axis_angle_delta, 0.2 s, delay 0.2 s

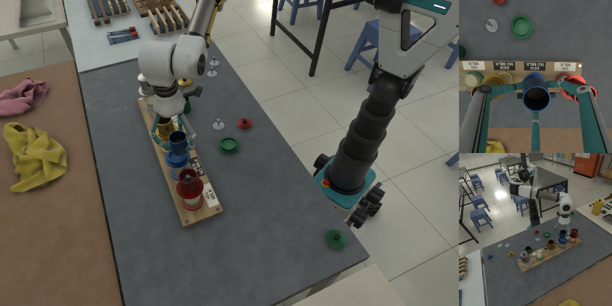R 680 -341 164, -1 1 -100, 79 61 0, 46, tips 0 -28 198, 27 15 199, -26 15 199. Base. Camera 998 184 860, -44 -44 -78, -69 73 -2

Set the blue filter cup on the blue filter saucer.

position: 1.0 -0.8 -1.1; rotation: -0.44 -0.47 -0.77 0.8; gripper: 3.2; thumb: 0.0 0.9 -0.2; index: -1.5 -0.6 -0.4; middle: 1.4 -0.7 -0.4
base: 0.0 0.0 0.0
